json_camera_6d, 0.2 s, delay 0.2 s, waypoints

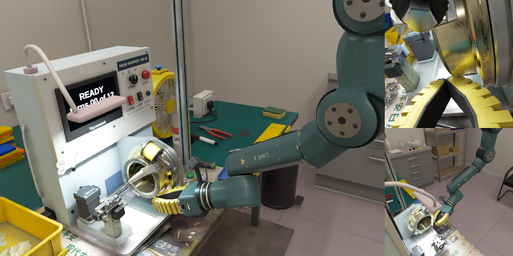R -90 188 779, -87 20 45, 37 -33 87, 0. Camera 1336, -4 -91 -40
{"arm": {"position": [-0.090, 0.188, 0.779], "rotation": [-0.320, -0.922, -0.218, 0.372, -0.334, 0.866], "gripper": 0.000}}

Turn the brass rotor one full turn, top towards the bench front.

{"arm": {"position": [-0.063, 0.193, 0.770], "rotation": [-0.327, -0.920, -0.214, 0.366, -0.333, 0.869], "gripper": 0.000}}
